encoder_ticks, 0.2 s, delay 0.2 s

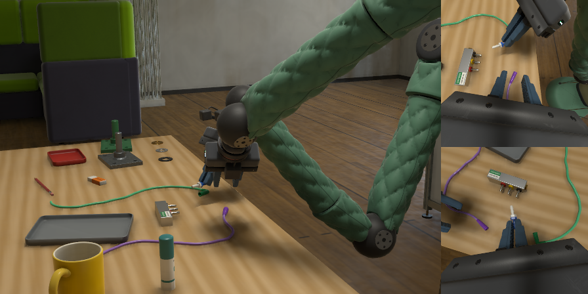R joints 25 -3 17 119 5 -110 148, 762 -356 61, 56 8 -82, 26 -96 9, 6. L joints 114 1 -137 84 4 37 -97, 773 -245 89, -22 -63 -75, -92 38 -5, 32. Torso joints 647. Camera 1431 882 502, -48 -84 -25, -87 50 -2
2332,2012,2247,3407,2099,791,3735,6,3346,2054,491,3001,2097,2464,941,32,647

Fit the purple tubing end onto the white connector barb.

2307,2071,2213,3436,2204,823,3622,0,3323,2027,511,2944,1961,2563,981,32,647
